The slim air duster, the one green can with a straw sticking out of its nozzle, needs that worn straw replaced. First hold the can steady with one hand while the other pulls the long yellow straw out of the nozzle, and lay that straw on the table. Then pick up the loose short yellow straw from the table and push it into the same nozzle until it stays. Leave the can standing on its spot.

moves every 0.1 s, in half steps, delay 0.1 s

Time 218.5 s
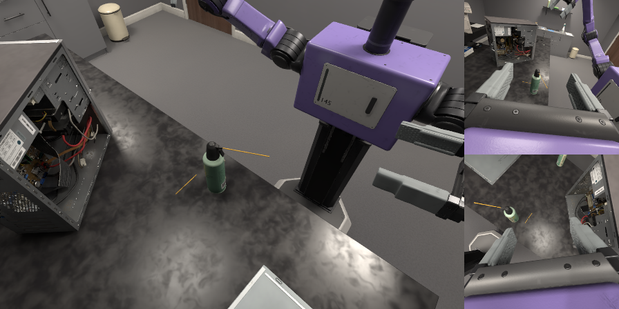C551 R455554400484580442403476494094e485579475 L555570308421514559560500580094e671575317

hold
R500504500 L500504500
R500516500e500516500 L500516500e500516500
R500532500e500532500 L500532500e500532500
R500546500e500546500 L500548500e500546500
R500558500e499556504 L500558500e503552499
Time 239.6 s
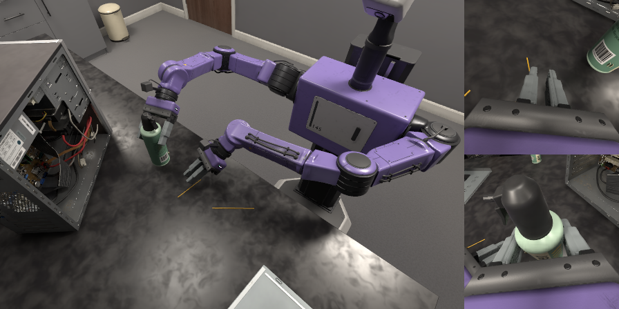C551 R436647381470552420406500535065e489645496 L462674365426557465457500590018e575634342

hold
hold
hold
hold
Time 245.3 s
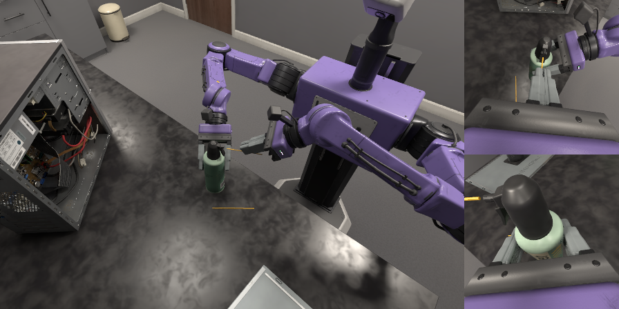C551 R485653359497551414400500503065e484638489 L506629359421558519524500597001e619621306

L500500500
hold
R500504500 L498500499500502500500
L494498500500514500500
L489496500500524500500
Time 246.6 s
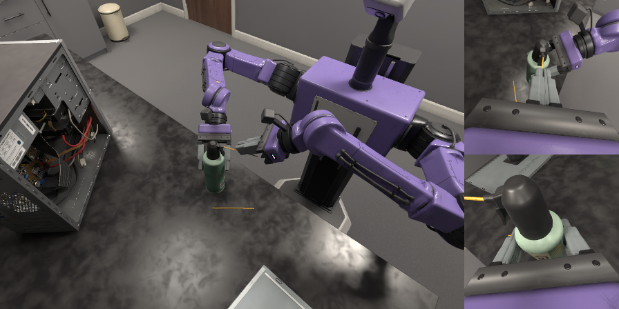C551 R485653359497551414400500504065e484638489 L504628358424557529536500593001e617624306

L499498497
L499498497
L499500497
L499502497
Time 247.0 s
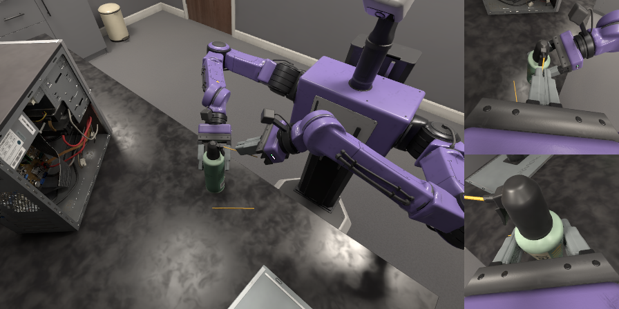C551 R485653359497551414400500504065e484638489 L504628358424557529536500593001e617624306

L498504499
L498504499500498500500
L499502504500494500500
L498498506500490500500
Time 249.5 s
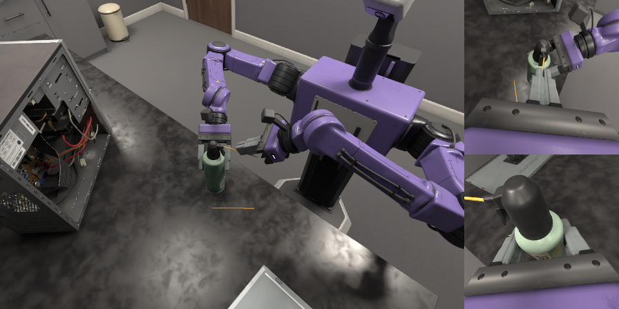C551 R485653359497551414400500503065e484638489 L504628358423558529535500594001e617623306

L499498496
L499496496
hold
L499500497
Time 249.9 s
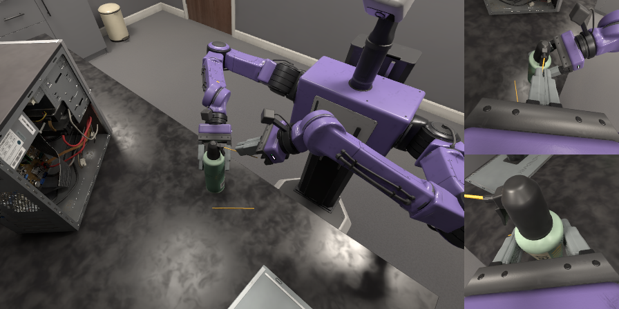C551 R485653359497551414400500503065e484638489 L504628357423558529535500594001e617623306

L498504499
hold
L500504500
L499500502500494500500
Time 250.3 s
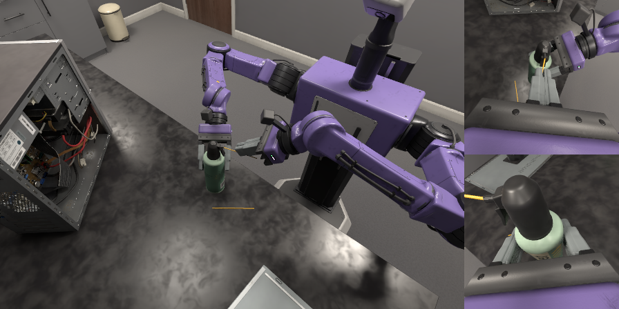C551 R485653359497551414400500503065e484638489 L503628357423557529535500594001e617623306

L501498504500490500500
L501498504500490500500
hold
hold
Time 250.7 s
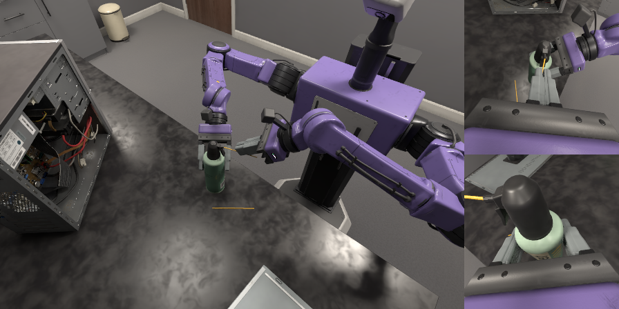C551 R485653359497551414400500503065e484638489 L503628358422557525530500595001e617622306

hold
hold
hold
L499498504500494500500
L497498508500490500500
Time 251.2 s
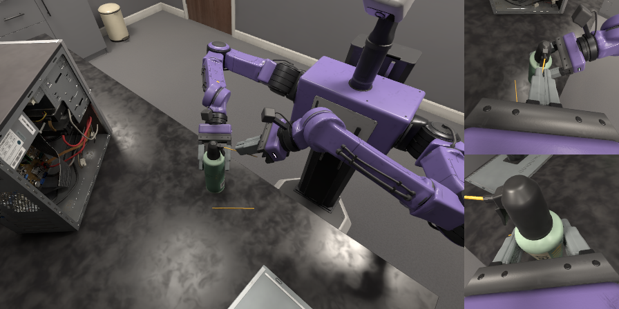C551 R485653359497551414400500503065e484638489 L503628358422557524529500596001e617621306

L495500509500488500500
L494500506
L497502503500496500500
hold
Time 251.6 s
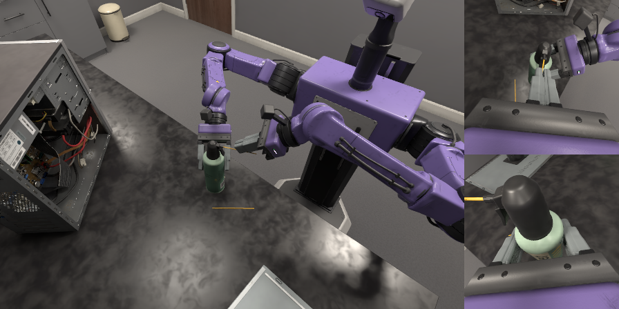C551 R485654359497551414400501504065e484638489 L503628359421558520524500597001e616620307

hold
hold
hold
L500500500
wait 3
L498500499500500500529
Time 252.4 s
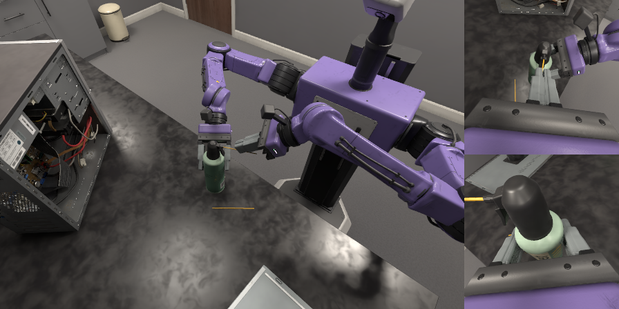C551 R485654359497551414400500503065e484638489 L503628359421558519524500597001e616619307

hold
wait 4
R500498500
hold
hold
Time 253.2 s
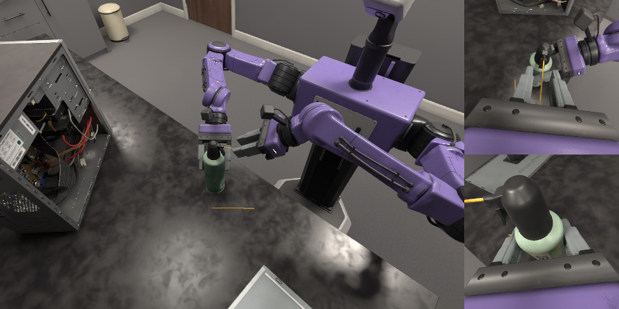C551 R485653359497552414400500503065e484638489 L503628359421558519524500597030e616619307

hold
hold
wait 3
R502498501500500500529 L502494501500500500530
R502500501 L502486501
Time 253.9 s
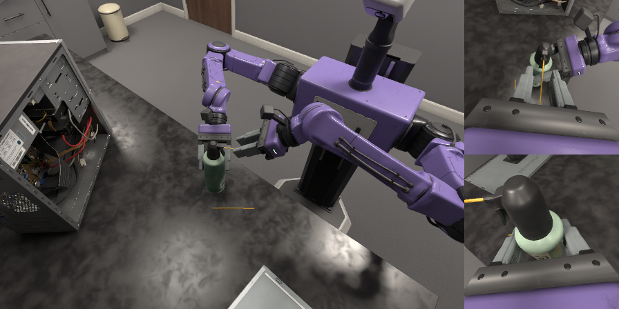C551 R485653359497552414400500503085e484638489 L503628359421558519524500597042e616619307

R501502503 L504474499
R500504506 L507466498
R500498519 L512456496
R500490536 L521452495
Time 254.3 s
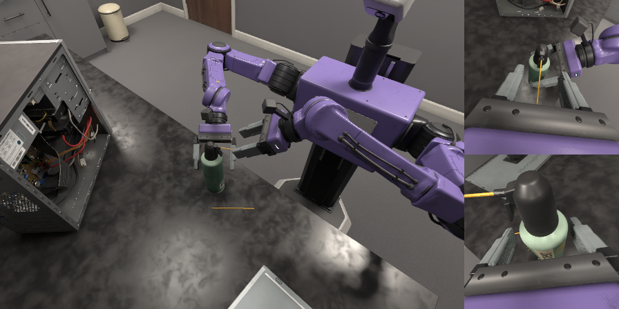C551 R485654360497552414400500503094e485639490 L504622359421558519524500597060e616617308

R498480559 L530446494
R497474575500498500500 L534446493
R493472587502492501500 L534448493
R486470593504488499500 L532454492
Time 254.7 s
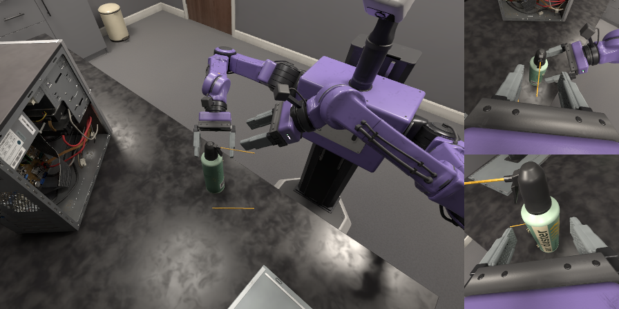C551 R485649373498551414400500502094e492650498 L510612358421558519524500597060e620613308

R478470596504482499500 L524464494
R475472593504480499500 L517476495
R478478575504482499500 L509488499
R486484552504486499500
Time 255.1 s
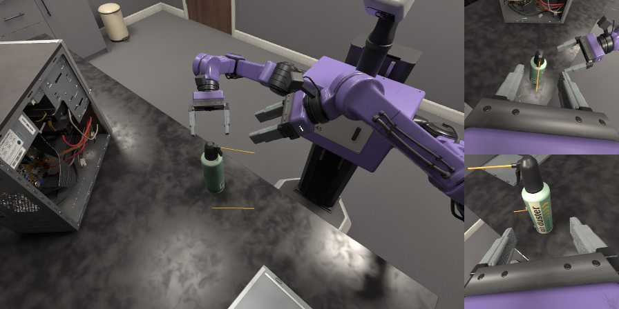C551 R481644390507553416400500491094e500659503 L513607357421558519524500597060e623611308

R493490525
R497496509 L501500498
hold
hold
